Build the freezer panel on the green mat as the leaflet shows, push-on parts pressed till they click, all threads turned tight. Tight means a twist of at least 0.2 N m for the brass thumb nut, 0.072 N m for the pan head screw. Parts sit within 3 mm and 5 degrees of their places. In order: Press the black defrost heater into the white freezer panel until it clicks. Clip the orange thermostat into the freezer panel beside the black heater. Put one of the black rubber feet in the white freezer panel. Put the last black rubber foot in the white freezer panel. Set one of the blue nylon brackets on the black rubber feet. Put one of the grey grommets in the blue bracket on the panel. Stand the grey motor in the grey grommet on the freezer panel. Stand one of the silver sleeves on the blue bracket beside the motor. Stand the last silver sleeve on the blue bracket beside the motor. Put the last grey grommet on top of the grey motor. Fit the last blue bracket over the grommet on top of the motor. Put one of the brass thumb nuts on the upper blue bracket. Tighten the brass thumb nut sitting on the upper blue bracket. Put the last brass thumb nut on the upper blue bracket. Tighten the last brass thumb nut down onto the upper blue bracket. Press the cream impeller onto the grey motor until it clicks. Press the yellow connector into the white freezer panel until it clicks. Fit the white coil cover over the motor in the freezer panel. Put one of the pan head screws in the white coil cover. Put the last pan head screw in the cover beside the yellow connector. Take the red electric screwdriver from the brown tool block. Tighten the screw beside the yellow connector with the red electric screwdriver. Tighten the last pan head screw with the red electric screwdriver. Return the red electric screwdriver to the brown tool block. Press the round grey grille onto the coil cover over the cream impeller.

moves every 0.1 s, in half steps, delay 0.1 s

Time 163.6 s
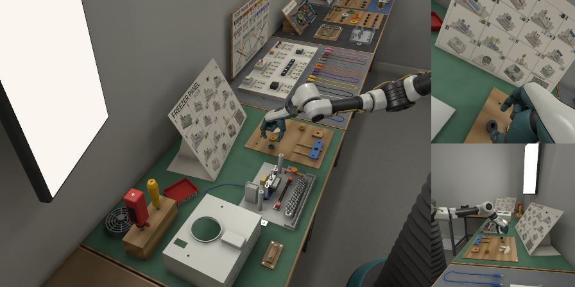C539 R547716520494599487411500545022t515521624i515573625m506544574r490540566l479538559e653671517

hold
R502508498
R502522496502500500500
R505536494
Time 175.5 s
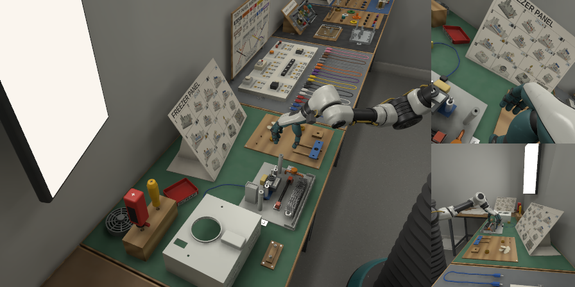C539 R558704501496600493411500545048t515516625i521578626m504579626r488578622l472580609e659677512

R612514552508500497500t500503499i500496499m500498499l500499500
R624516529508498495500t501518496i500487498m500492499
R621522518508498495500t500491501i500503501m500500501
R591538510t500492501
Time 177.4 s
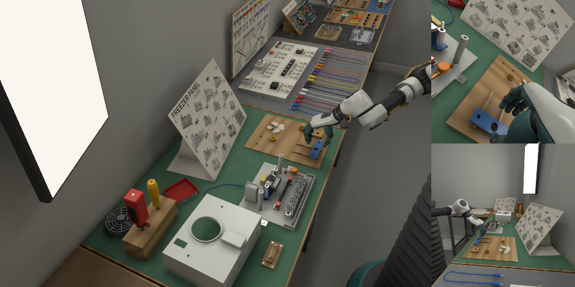C539 R588716511500600500410500545044t515517624i521576626m504576625r488577622l472579609e683665534

R503540494498502502500
R500536496
R500530498500500500500
R500522498
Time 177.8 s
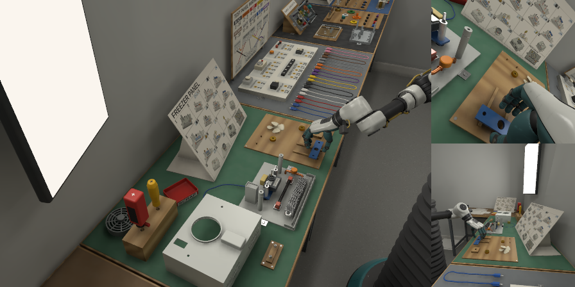C539 R588723510500600499411500545044t515517624i521576626m504576625r488577622l472579609e686671528

R498510498
hold
hold
hold
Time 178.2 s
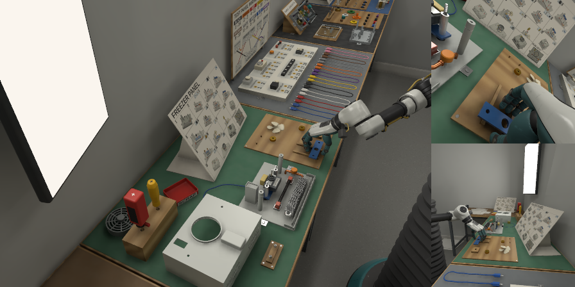C539 R588725510500600500411500545044t515517624i521576626m504576625r488576621l472579609e687673526

Rt500505500i500495500m500495500r500495500l500496500
hold
Rt500505500i500495500m500495500l500496500
Rt500504500i500494500m500495500r500495500l500496500
Rt500503500i500494500m500495500r500495500l500496500
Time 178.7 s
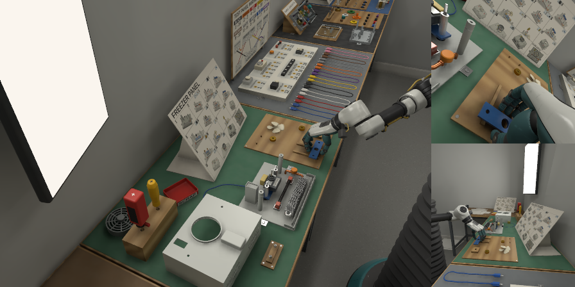C539 R588725510500600500411500545034t515522624i520571626m504571625r487573621l472575609e687673526

Rt500503500i501494500m500495500r500495500l500495500
Rt500504500i501494500m500495500r500495500l500495500
Rt499500500i500499500m499500500r500494500l500494500
Rt500508498i499496498m500499499r500493500l500493500
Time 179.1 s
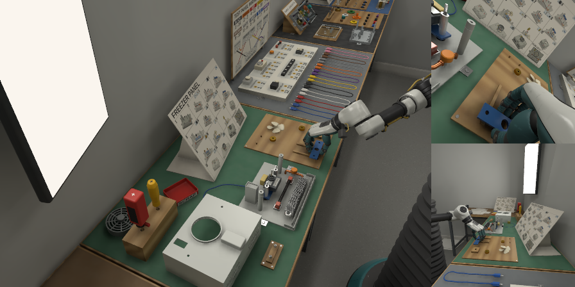C539 R588725510500600500411500545027t515523625i521565626m504566626r487567621l472569609e686673526

Rt501517496i499492497m500497498r500496501
Rt502523493i500488496m500495498r500499500
Rr500498499
Rt501521494i500487497m500494499r500497499l500499500
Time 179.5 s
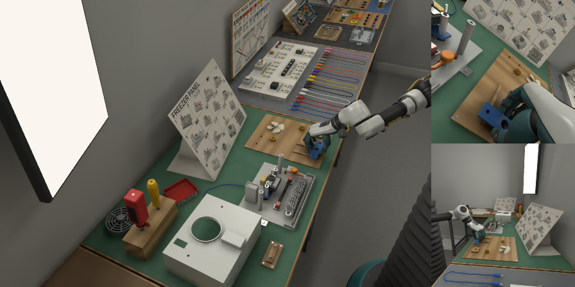C539 R588725510500600500411500545025t516526624i521565625m504566625r487565622l472563609e686673526

R500500498
Rr501498499
Ri499487496
hold
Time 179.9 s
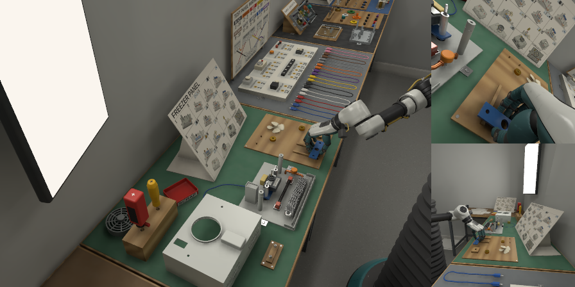C539 R588725510500600500411500545025t516526624i521565626m504565626r487565622l472562609e687673526

R498494496
R491472489
R478446478
R455424460502502502500
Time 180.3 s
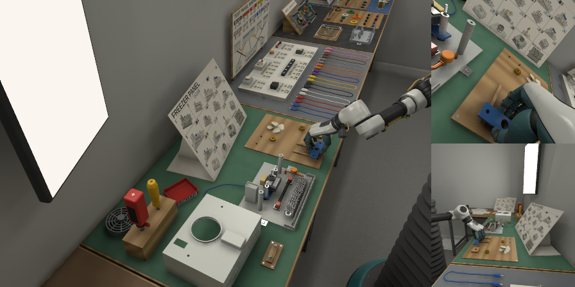C539 R587723510500600500411500545025t516526624i521565626m504566626r488564621l472562609e685672527

R439418443m501494497r499500500
R426418429500504500500
R422420425
R420430423502502500500
